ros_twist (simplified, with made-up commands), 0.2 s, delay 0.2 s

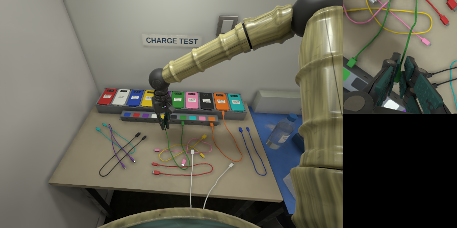R 656 -85 906, -12 -2 -99, -13 99 -1, 11. Base. Camera 130 -16 1495, 70 -14 -70, -19 -98 0

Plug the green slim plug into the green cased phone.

twist: {linear: {x: 0.151, y: -0.143, z: -0.026}, angular: {x: 0.02, y: -0.02, z: -0.69}}
gripper: {position: 0.000}
cmd_vel: {linear: {x: 0.000, y: 0.000}, angular: {z: 0.00}}
